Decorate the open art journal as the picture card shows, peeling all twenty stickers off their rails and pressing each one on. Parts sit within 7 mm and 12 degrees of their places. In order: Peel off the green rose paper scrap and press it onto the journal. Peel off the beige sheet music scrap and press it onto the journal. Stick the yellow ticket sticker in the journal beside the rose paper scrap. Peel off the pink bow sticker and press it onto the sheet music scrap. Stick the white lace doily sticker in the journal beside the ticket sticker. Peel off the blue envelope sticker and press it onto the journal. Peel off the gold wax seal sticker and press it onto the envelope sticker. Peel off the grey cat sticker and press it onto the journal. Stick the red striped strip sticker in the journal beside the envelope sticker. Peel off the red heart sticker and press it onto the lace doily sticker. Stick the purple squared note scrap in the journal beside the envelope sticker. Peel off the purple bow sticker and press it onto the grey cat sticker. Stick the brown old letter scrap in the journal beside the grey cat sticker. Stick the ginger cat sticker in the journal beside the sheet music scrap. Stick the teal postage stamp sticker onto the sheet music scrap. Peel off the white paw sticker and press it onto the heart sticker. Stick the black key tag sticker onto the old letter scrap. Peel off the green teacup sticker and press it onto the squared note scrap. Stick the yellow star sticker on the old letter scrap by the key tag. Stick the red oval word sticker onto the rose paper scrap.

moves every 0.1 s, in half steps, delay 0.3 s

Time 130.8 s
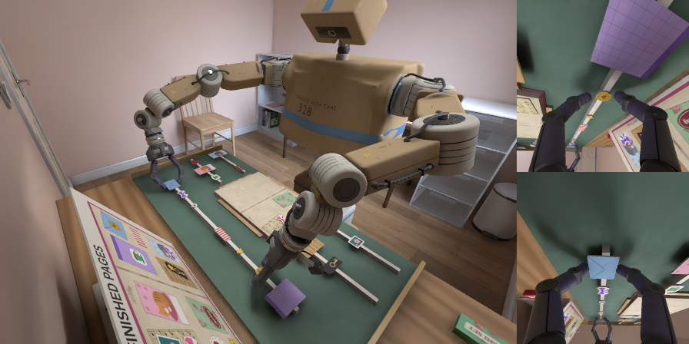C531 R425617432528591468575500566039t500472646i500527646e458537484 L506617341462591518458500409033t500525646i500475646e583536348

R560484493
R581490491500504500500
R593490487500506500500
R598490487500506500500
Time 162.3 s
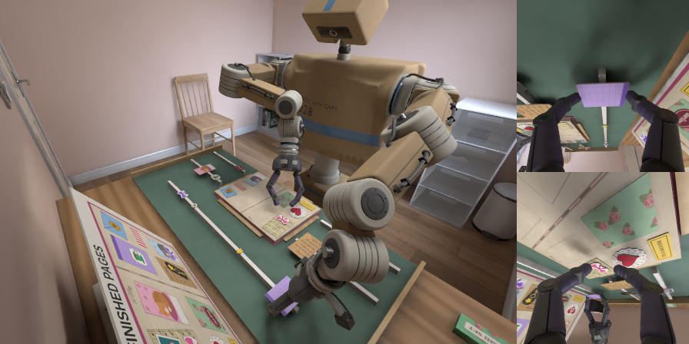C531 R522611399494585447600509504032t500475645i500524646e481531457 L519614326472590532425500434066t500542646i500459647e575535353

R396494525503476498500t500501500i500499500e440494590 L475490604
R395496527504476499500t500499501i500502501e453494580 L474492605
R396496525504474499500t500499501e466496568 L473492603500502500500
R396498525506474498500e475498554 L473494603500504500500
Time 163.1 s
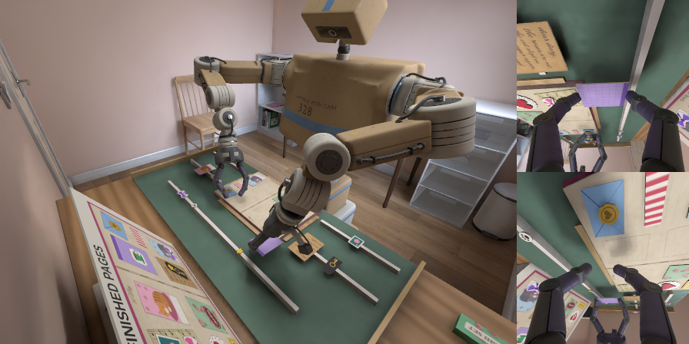C531 R478610409514589456592505539032t500475646i500524646e455530491 L507611364473591532423500436066t500542646i500459647e579530351

R398502524506476501500 L473498600501504502500
R402504523506476501500 L473500598
R416502521504480499500 L473500598
R428502517504484499500 L475500599500502500500
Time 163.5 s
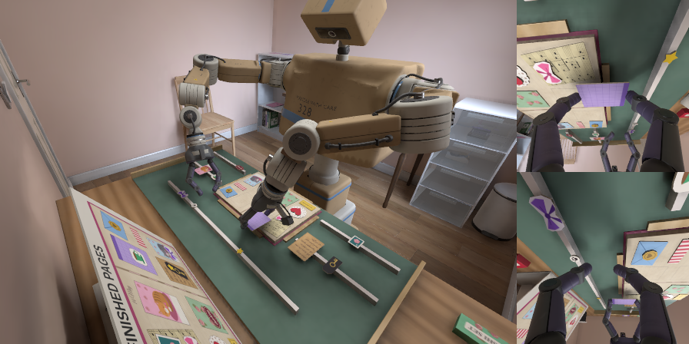C531 R459610413522589461585502553032t500475646i500524646e454529493 L502611382474591532422500437066t500542646i500459647e573530355

R458512511501490502500 L476500588
R487524502 L481502574501502502500
R502528503 L490510543501502502500
R506520501 L500518513
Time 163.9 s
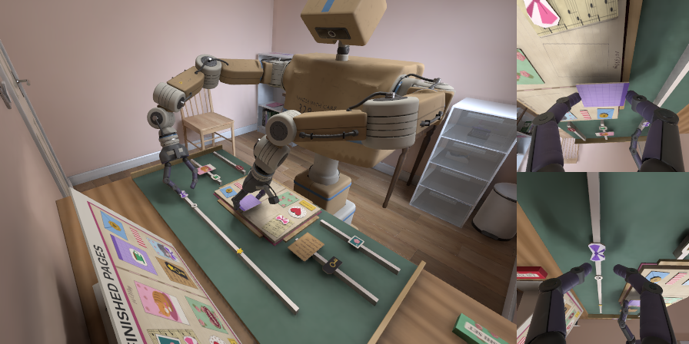C531 R439612417529590468575499566032t500475646i500524646e459531480 L494612404474591533421500438066t500542646i500459647e561532365

R506510501 L504514499
hold
hold
hold
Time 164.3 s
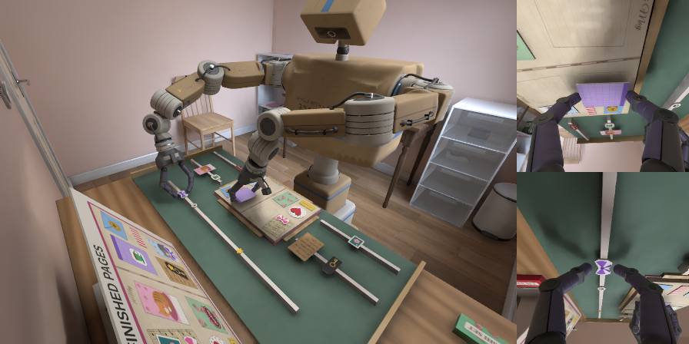C531 R438617417528590468575500566032t500475646i500524646e460534480 L492614412474591533421500439066t500542646i500459647e559534368

hold
hold
R508496501 L502498496
R510496500 L502498493
hold
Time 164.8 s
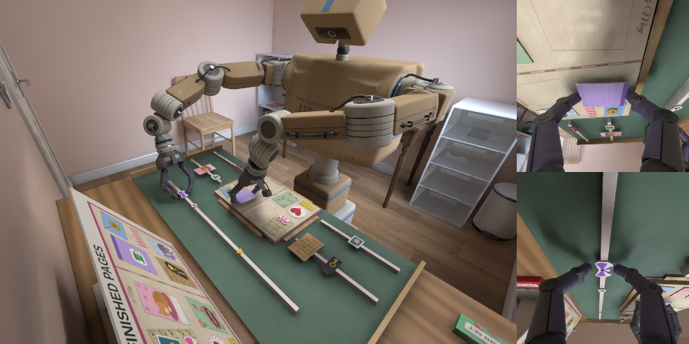C531 R438617417528590468575500566032t500475646i500524646e460535480 L492615412474591534421500439066t500542646i500459647e559535368

hold
hold
Rt500505500i500495500 Lt500499500i500502500
R505496504 Lt500501500i500501500
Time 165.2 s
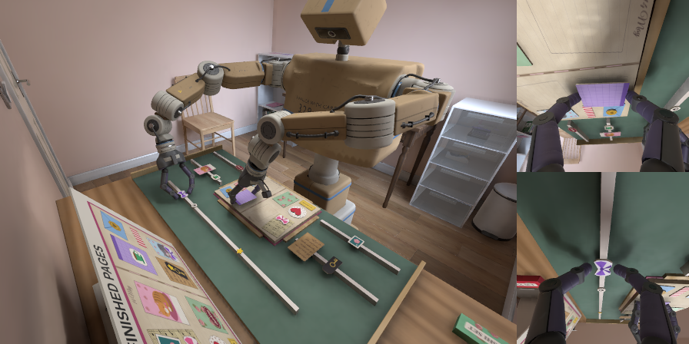C531 R439617417528590468575500566032t500475646i500524646e460534480 L492615411474591534421500439066t500542646i500459647e559535368

R504496505t500505500 Lt500502500i500498500
Rt500505500i500495500 Lt500504500i500495500
Rt500505500i500495500
Rt500502499i500498499 Li500496500
Rt500503499i500496499
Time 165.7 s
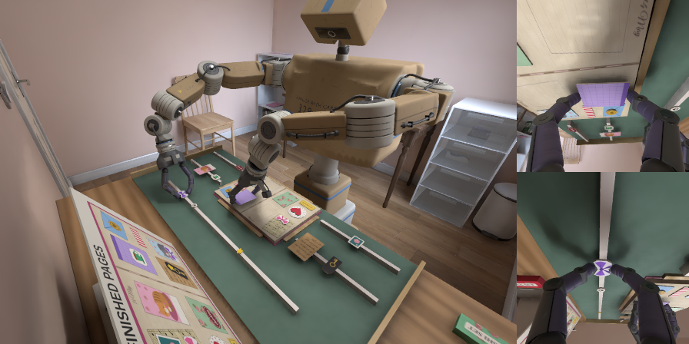C531 R439617417528590468575500566022t500480646i500519646e459534480 L492615411474591534421500439069t500544646i500458647e559535368

Rt500503499i500496499
L508494504
L513488508502500499500
L526484518502500496500
L544488532504500495500
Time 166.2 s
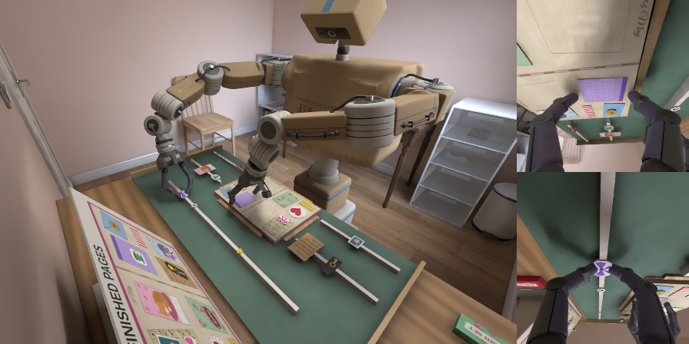C531 R439617417528590468575500566015t500484646i500516646e459534480 L492615411474591534421500439076t500547646i500454647e559535368

L547494532504500495500
L534498522504500495500
L518504511
L508510507
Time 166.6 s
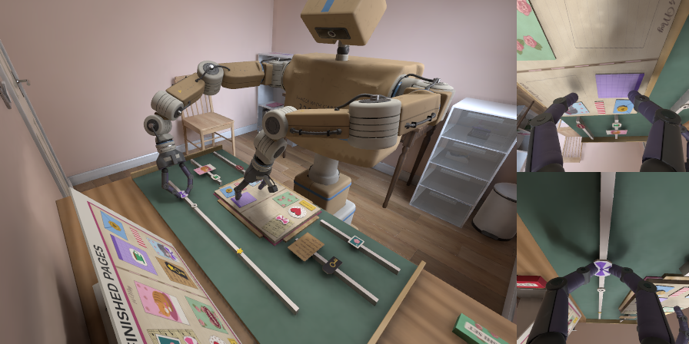C531 R439617417528590468575500566015t500485646i500516646e459534480 L498613416476591535421503439076t500547646i500454647e560534366

L504510502
hold
hold
R504494502 L504484499t500510500i500491500
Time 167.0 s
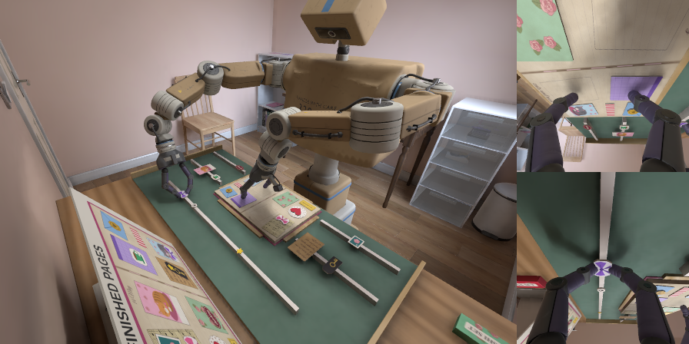C531 R439617417528590468575500566015t500484646i500516646e460534480 L501615418478591536421505439076t500547646i500454647e561535365

R506490501 L506470495t500512500
R506478501 L518470477t500509499e514476482
R509470506 L532484453500498500500t500502499
R534476515 L544490432500498503500t500499500
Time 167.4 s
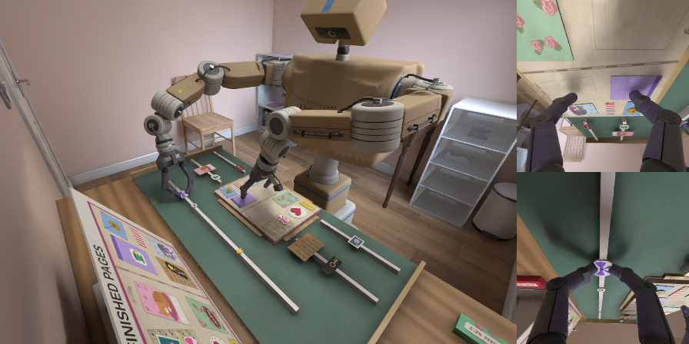C531 R439617417528590468575500566015t500484646i500516647e460534480 L501613418478591536421505439085t500552646i500450647e561535365

R562486529502498499500 L551494419500498503500t500498500
R582488536502494499500 L552492416498498501500
R595488543500494500500 L553494415498498501500
R601490544500494500500 L555498416498498501500
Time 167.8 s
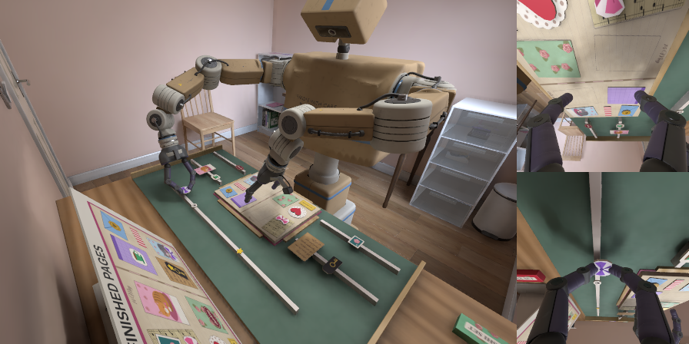C531 R443613419528591468575500566015t500484646i500516647e458530484 L508610407476590536422504438094t500556646i500445647e569532358

R604492545500494500500e491496552 L556500415498496501500
R604494545500494497500e492494543 L555500413
R602496546500494497500 L553500415498498501500e566490475
R602498546500494497500 L553502415498498501500
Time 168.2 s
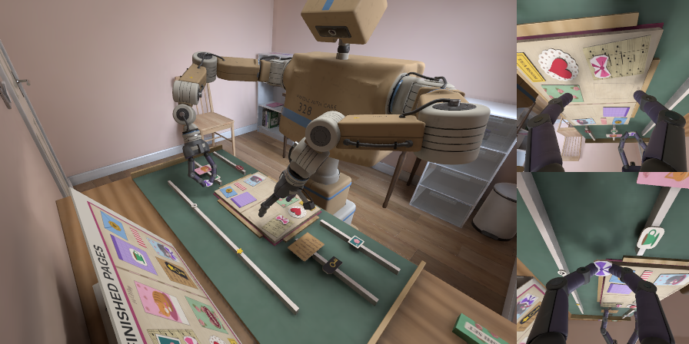C531 R461611428528591469572501569015t500485646i500516647e452528500 L519610390474590534423502436093t500555646i500445647e584531348

R600498543500494497500 L550502417498496501500
R599504545502494499500 L547506427
R599502545502494499500 L539504438
R587502539502494499500 L522516466497498500500
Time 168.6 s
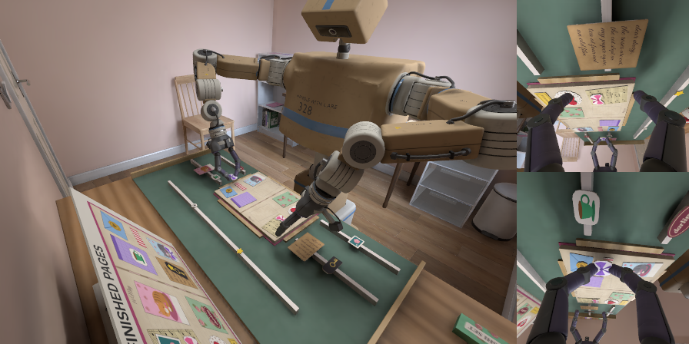C531 R484611438530591470569501572015t500485646i500516647e451527509 L531611370472590533424501435093t500555646i500445647e603530341

R574504535500494497500 L509528488
R544510522 L502528499
R517518510 L500520503500500500500
R504514502
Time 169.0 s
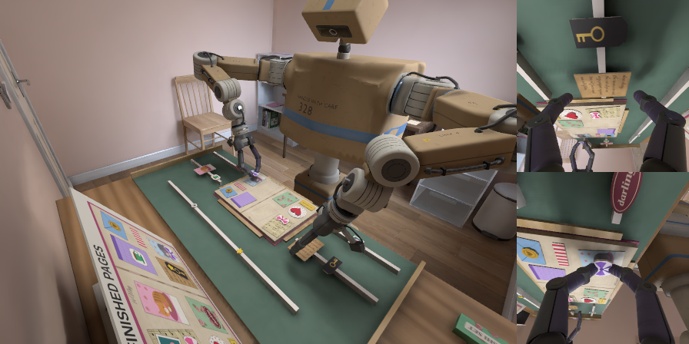C531 R501612446531591472567501574015t500485646i500516647e450528508 L537613361472591532425500434093t500555646i500445647e608531340

L502502503
hold
hold
hold
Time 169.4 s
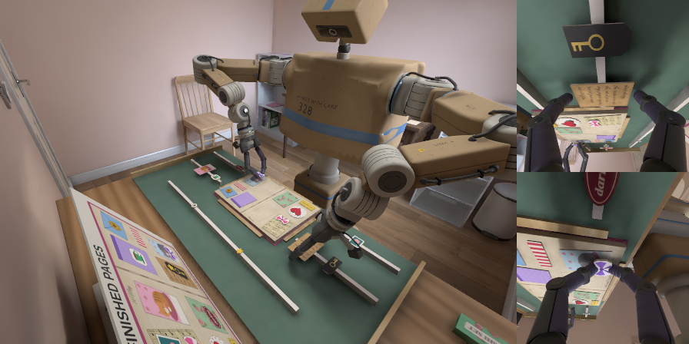C531 R504615447532591472566500575015t500485646i500516647e450531506 L536617361472591532425500434093t500555646i500445647e608533340

hold
R498498501 L500498503
R496498501 L498498504
hold
L500496503
hold
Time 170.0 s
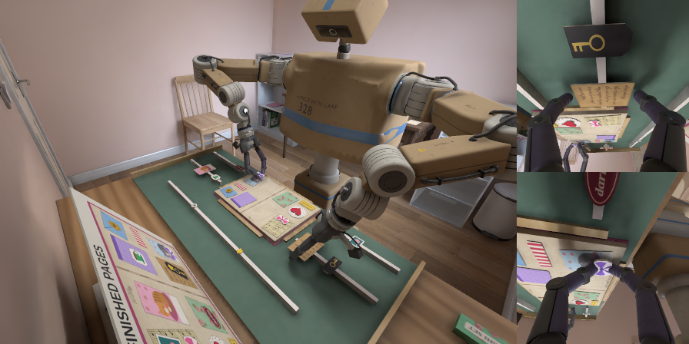C531 R504615447532591472566500575015t500485646i500516647e450531507 L537617361472591532425500434093t500555646i500445647e608533340

hold
Rt500501500i500498499 Lt500496500i500504499
Rt500501500i500499500
Rt500498500i500502500 L503496500t500496500
Rt500496500i500504500 Lt500497500i500505500
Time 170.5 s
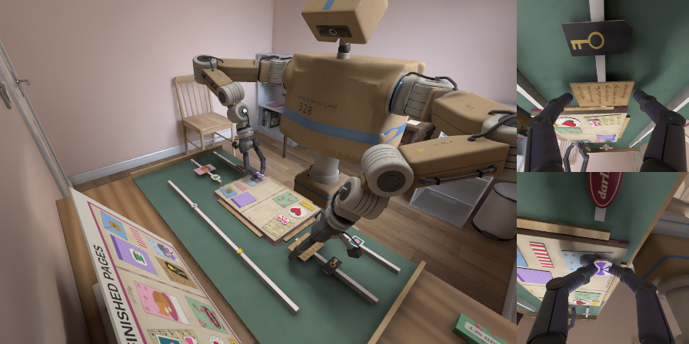C531 R504615447532591472566500575015t500485646i500516647e450531507 L536617361472591532425500434093t500555646i500445647e607533341

Rt500493500i500506500
Lt500498500
Lt500501500
L501498502t500500501i500505500
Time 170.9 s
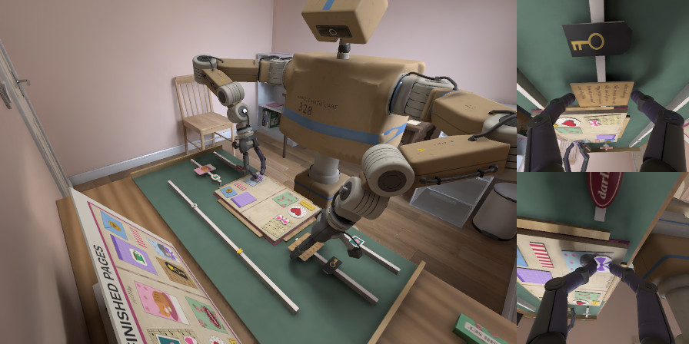C531 R504615447532591472566500575023t500480646i500519647e450531507 L536617361472591532425500434082t500550646i500451646e607533340

R500496500498500501500 Lt500499500i500506500
R496488495496500505500 Lt500498500
R489484488493500508500
R484488482488500511500 Lt500498500
R483498480487500510500
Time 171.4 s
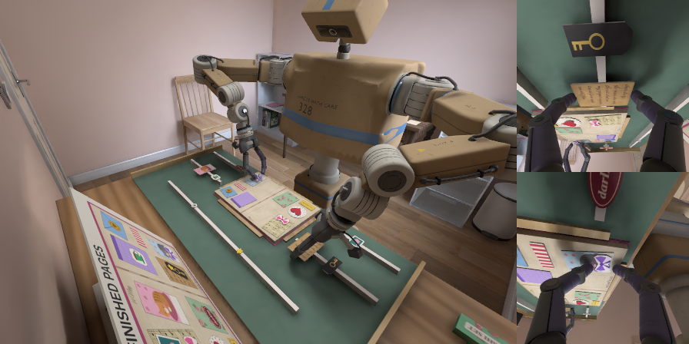C531 R504615447532591472566500575029t500477646i500523647e450531507 L536617361472591532425500434082t500550646i500452646e607533340

R492506489492500506500
R498508497
R501504502
hold
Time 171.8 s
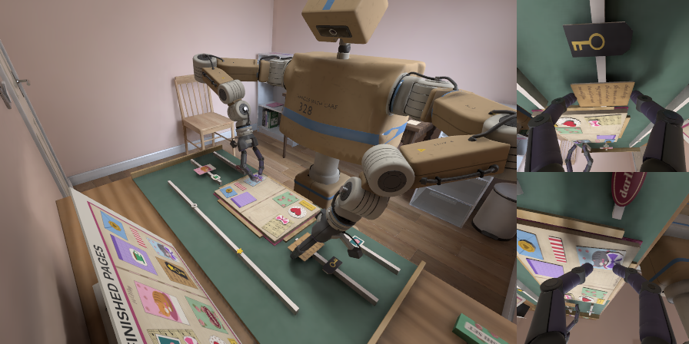C531 R501613443526590466566509575029t500477646i500523647e450530507 L536617361472591532425500434081t500550646i500452646e607533340

hold
R500488503t500490500i500511501 L501494502
R497478502t500478500i500527500 L501490502
R480478510500502500500t500473500i500531500 L501478502
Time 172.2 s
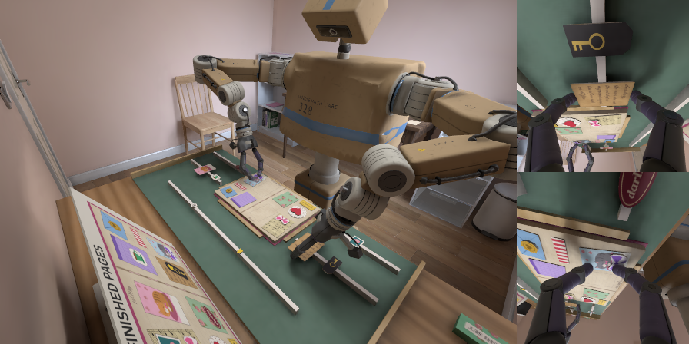C531 R500614443526590465566511575029t500477646i500522646e450531507 L536617361472591532425500434081t500550646i500452646e607533340

R459486516502504499500i500521499 L500472507t500497500i500505500
R440490523503504498500i500509499 L491476532
R430492527503504498500i500501500 L480484560
R424494529503506498500 L472490586500498500500
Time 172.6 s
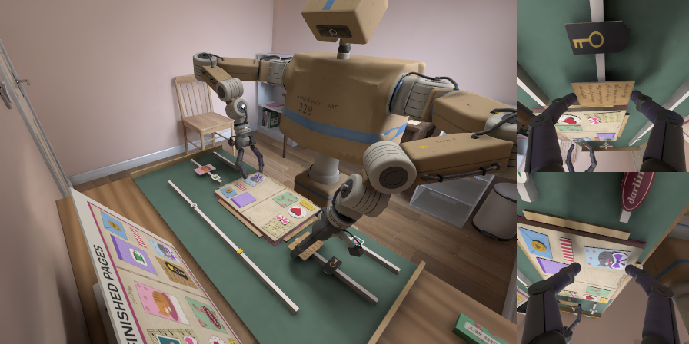C531 R496611444525590465567510574082t500451646i500550647e450529512 L536614361472591532425500434080t500550646i500453646e608532340

R424496529503506498500e505494546 L468490597e447500510
R423496528504506495500e504492539 L465492604500496500500e436498515
R425496527 L467494602e431502522
R425498527503504498500 L467494602501498502500e426502525
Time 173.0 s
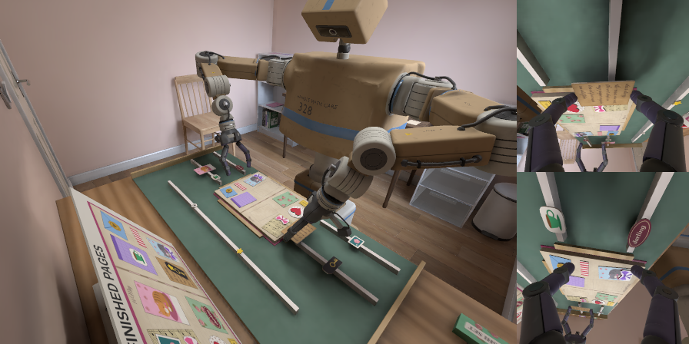C531 R483610449526590466569507572086t500448646i500551647e450529521 L532612374472591531426500433080t500550646i500453646e604532341

R425502527504506499500 L465496604501498502500
R425502527505506496500 L466498601501496502500
R430504527505506496500 L469500601
R435502524 L467500602500496500500
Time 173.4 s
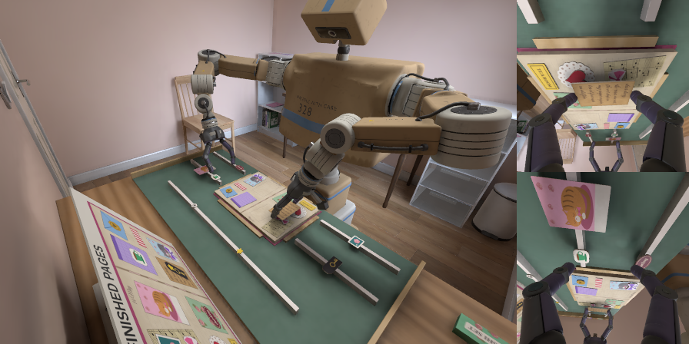C531 R464610455527590467572504569086t500448646i500551647e451527530 L522611398471591530427500431080t500550646i500453646e586531347

R449506518503504500500 L467502600
R470516510 L472502589
R492528503 L479504571501498502500
R502528499 L490510543
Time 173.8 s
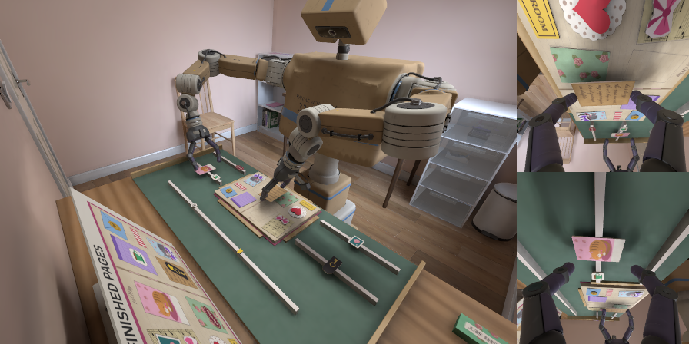C531 R450611459528590468574500567086t500448646i500551647e451528530 L515612419471591530429500429080t500550646i500453646e569533358

R504518499 L496516515
R504508499 L503512500
L504504499
hold
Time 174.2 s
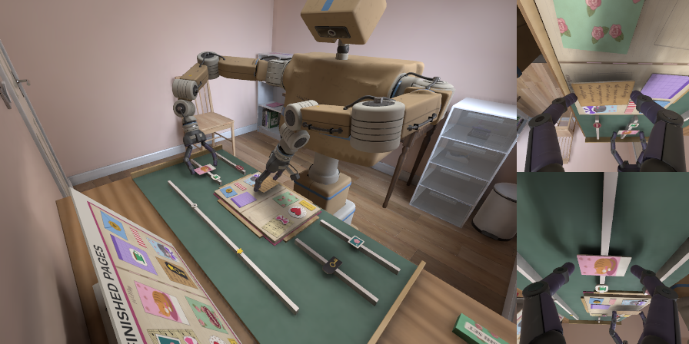C531 R449617460528591468575500567086t500448646i500551647e451530528 L511614429470591530430500429080t500550646i500453646e562536365

hold
hold
hold
L503498498
R504496499
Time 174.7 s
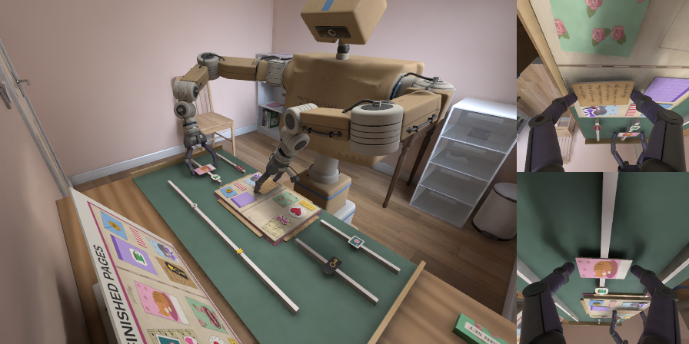C531 R449617460528591468575500567086t500448646i500551647e451531529 L511615429470591530430500429080t500550646i500453646e562537365

hold
R504496499
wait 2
Rt500506500i500495500 Lt500499500i500503500
R503496500 Lt500499500i500500501
Lt500502500i500498500
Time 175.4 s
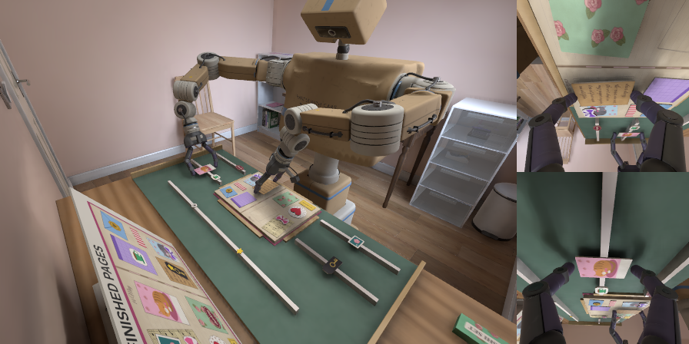C531 R449617460528591468575500566086t500448646i500551647e451531529 L511615428470591530430500429080t500550646i500453646e562537365

Ri500495500 Lt500504500i500496500
Lt500505500i500496500
Rt500496500i500499500 Lt500503500i500495500
Rt500499500i500497500 Lt500501500
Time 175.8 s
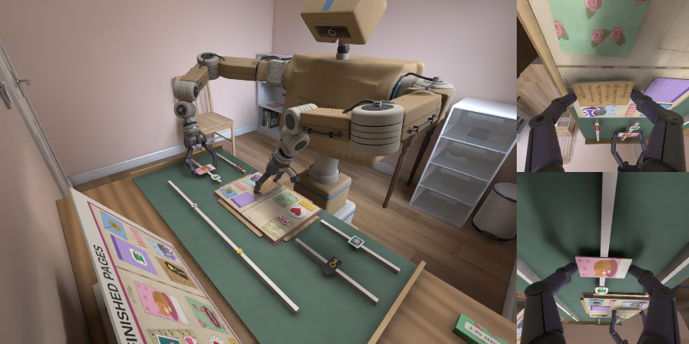C531 R449617460528591468575500567076t500454646i500546647e451531529 L511615428470591530430500429084t500552646i500451647e562537365

Li500498500
Rt500502500i500495500
Rt500502500
Rt500502500
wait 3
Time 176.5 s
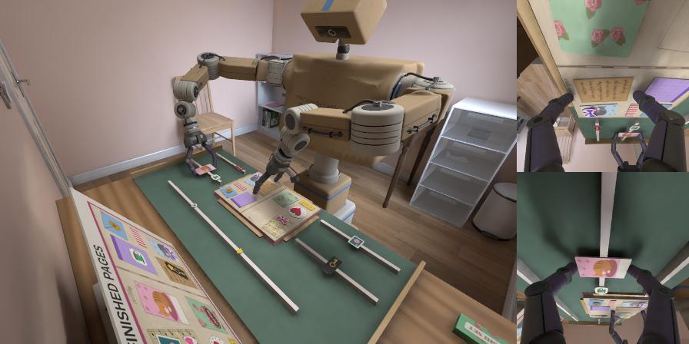C531 R449617460528591468575500567074t500454646i500544647e451531529 L511615428470591530430500429091t500554646i500446647e562537365

hold
L499492496498500501500
L492486489
L474484472498500504500
L455490454496500505500
R502496499 L458496454496500505500
L472500469495500504500
L490504487
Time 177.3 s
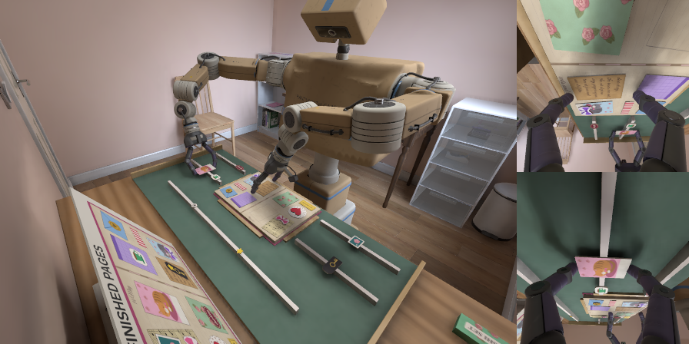C531 R449617460528591468575500567074t500454646i500544647e451531529 L508614425469591529430499429091t500554646i500446647e562535364

L499508498
L503508500
hold
Rt500502500i500496500
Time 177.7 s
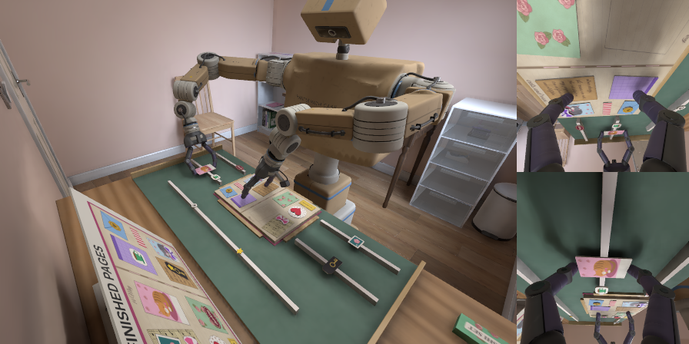C531 R449617460528591468575500567074t500454646i500545647e451531529 L502614418467591526430495429091t500554646i500446647e562535364

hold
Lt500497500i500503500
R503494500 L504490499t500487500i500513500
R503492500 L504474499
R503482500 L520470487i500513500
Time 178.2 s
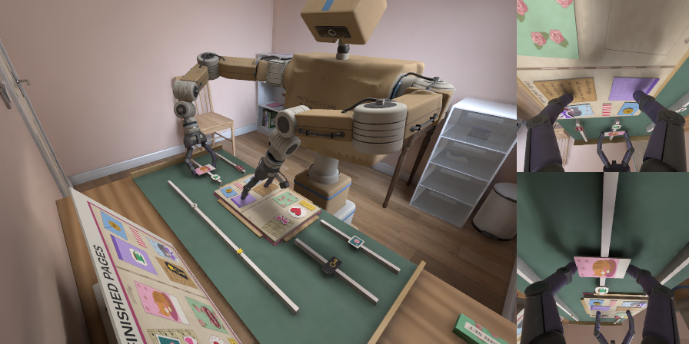C531 R449617460528591468575500567073t500453646i500543647e451531528 L502615419467591527430496429091t500554646i500446646e562536364

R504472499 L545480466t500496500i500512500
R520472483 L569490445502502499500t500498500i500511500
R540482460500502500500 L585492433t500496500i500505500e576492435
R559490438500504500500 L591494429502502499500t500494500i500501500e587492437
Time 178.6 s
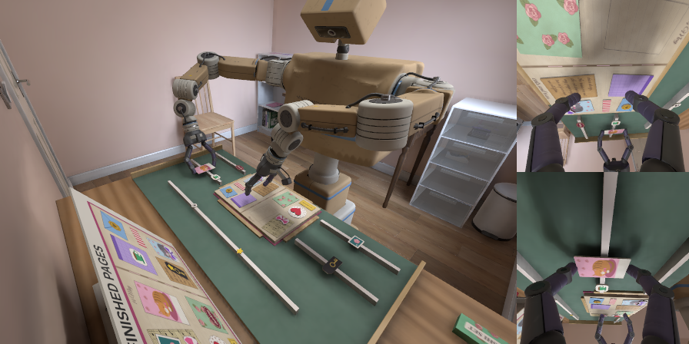C531 R449615460528591468575500566073t500453646i500543647e451530529 L504611417467591526430495429065t500542646i500459646e564533363

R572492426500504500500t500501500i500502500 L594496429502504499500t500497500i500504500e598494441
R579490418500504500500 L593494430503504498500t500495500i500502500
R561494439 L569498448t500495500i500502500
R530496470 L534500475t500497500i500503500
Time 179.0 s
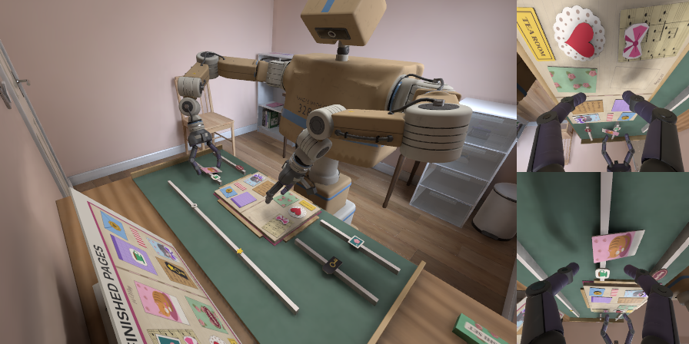C531 R457612451527591468576500565069t500455646i500540647e450529525 L521610404467590527429496430054t500537646i500466646e579532350

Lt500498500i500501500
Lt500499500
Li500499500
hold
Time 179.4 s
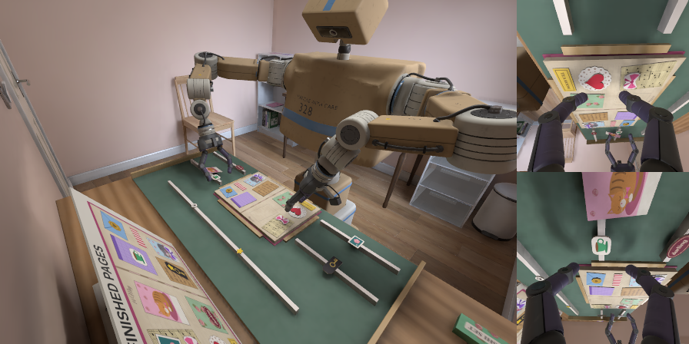C531 R467612440527591468577500564070t500456646i500543647e450529515 L532610395468590529428497431046t500533646i500470647e596532343

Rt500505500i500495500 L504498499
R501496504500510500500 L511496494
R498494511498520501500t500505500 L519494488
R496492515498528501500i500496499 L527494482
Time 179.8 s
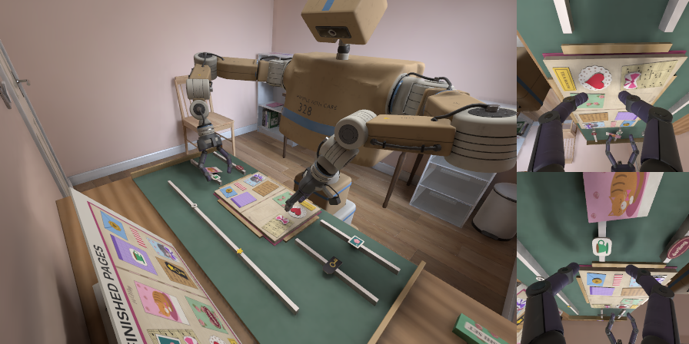C531 R467612441527591468577500564070t500456646i500543647e450529515 L532610395469590529428497431046t500532646i500469647e595532343

R496494518497534500500t500501500i500499500 L532494476500502500500
R496494518497538500500 L534494475
R494494519497538500500 L535494474
R494494519498538501500 L535496474
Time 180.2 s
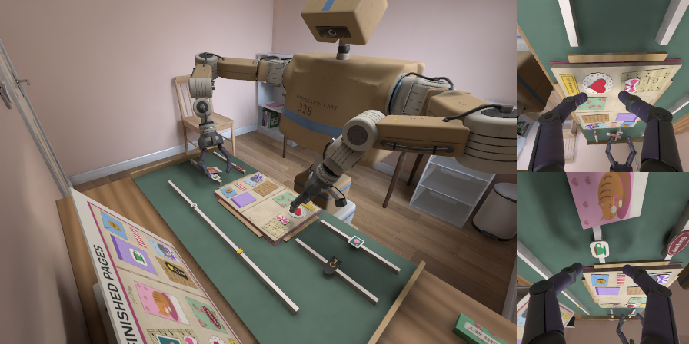C531 R466611442521591463586501552060t500461646i500537646e450530520 L536609392469590529428497431046t500532646i500469647e600532342

R494494519500538500500 L535496474502502499500
R496494518499538498500 L535496476
R495494516497536500500 L534496475
R495494516498536501500 L534496475
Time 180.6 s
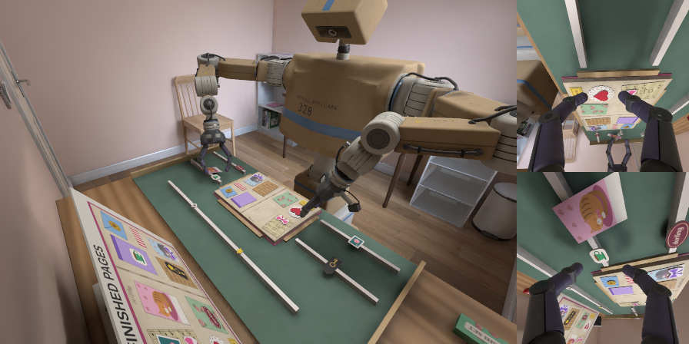C531 R464610446510590457597502526060t500461646i500538647e450531527 L543609387469590529427497431046t500532646i500469647e609532340

R494494519498538501500 L534498475
R496496518498538501500 L533498478500502497500
R496496518498536501500e499494498 L533498478
R493496518498536501500e498492494 L534498475
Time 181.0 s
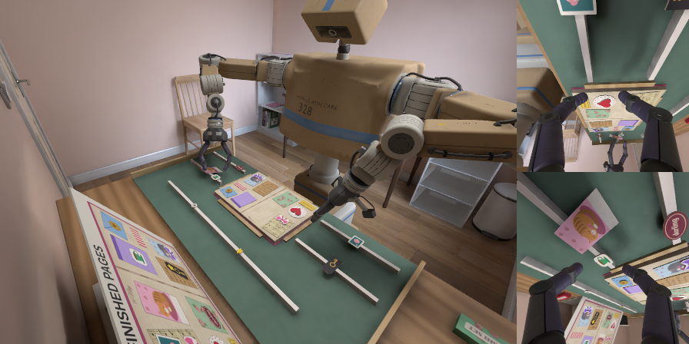C531 R462609450497589455600501496060t500461646i500538647e451532532 L551608381469590530427498432046t500532646i500469647e621532340

R493496518497538500500e497492492 L535500474
R496498518497538500500 L534500475500502500500
R495496516498536501500 L534500475
R495498516498536501500 L534500475
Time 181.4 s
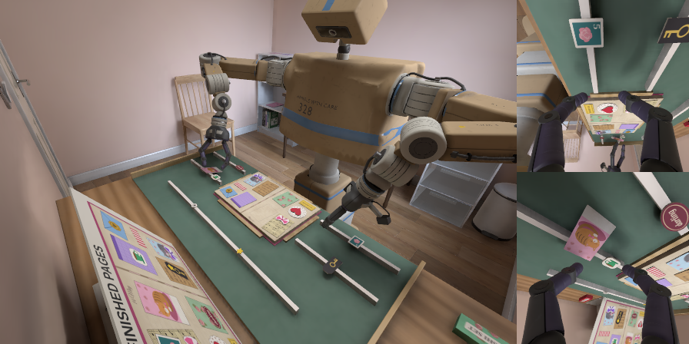C531 R460609454485589456595501470060t500461646i500538647e451531532 L558608376471590531426499432046t500532646i500469647e629532341

R495498516500538500500 L534500475
R495498516500538500500 L532500476
R493498518498538501500 L533502478500502497500
R494498515498534501500e500480460 L530502480
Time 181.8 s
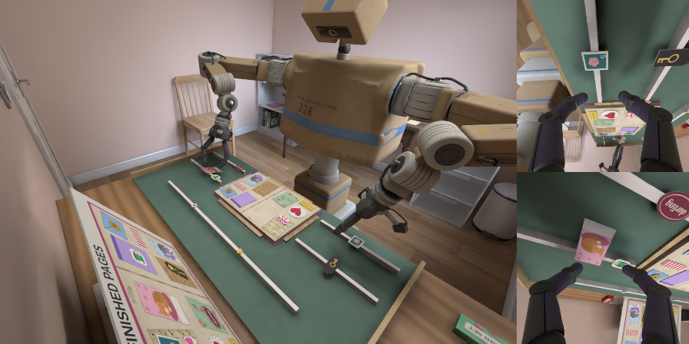C531 R459609456475588459586501448060t500461646i500538647e451530529 L564609371471590531426499433046t500532646i500469647e635533342

R495498514498528501500e500470457 L525502484e516498508
R497496510500518500500e501476472 L517500490e511494504
R499496506500508500500e500492487
Re500496497
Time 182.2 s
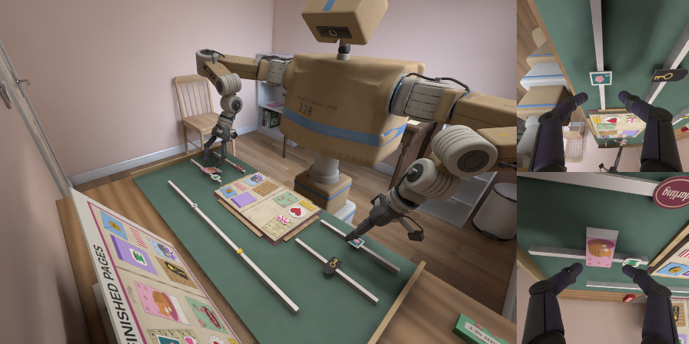C531 R457609460465587466569500428060t500461646i500538647e450525520 L570610366472591532425500434046t500532646i500469647e643533345

hold
R501498502
hold
hold
